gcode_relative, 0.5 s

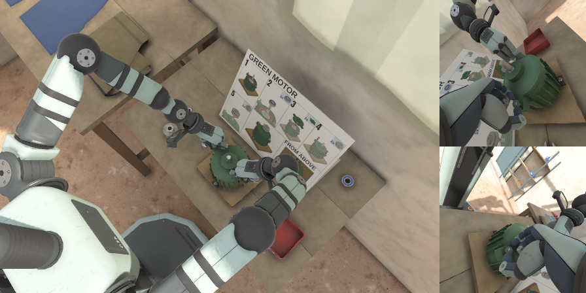R 488 -74 121, -4 3 -100, -52 85 5, 11, tips 14 23 91, 14 56 91, 5 36 62, -8 34 55. L 490 71 122, 1 -4 -100, -53 85 -4, 11, tips 15 -23 90, 15 -56 92, 5 -36 62, -8 -34 55. Base. Camera 318 -271 1136, 17 30 -94, 75 -66 -8

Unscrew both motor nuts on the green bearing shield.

T1 G91 G1 X2.4 Y-2.8 Z-0.2 A0.0 B-0.3 C-62.7 S11.2
T2 G91 G1 X-2.2 Y-2.7 Z0.3 A-1.1 B-1.1 C-62.0 S10.7
